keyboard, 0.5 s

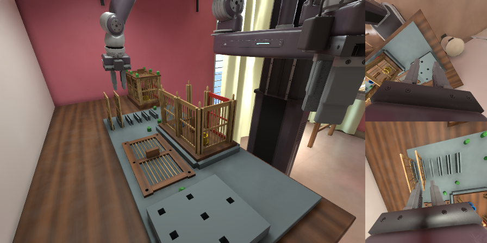R -267 155 690, -14 98 16, 86 4 50, 24. L 197 92 225, 0 100 0, -25 0 -97, 34. Base. Camera 1137, -1 43 90, 100 3 0

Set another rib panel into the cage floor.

R> a17 f16 w9 i1 j1
